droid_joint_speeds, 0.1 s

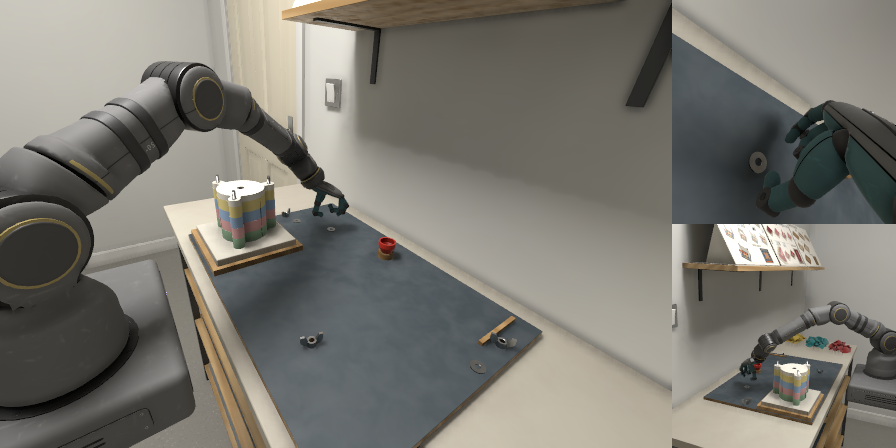R joints -32 56 0 65 -43 45 82, 604 244 52, -1 0 -100, 92 -39 0, 23, tips 13 13 91, 14 63 91, 6 36 62. Torso joints 570. Base. Camera 169 -379 409, 53 72 -45, 82 -57 5

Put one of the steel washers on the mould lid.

[0.00, 0.13, -0.02, -0.11, 0.00, -0.02, 0.01, 0.75, 0.000, -0.024, 0.008, -0.020, 0.050, 0.010, 0.000, -0.008, 0.017, 0.000, 0.000, 0.000, 0.00]
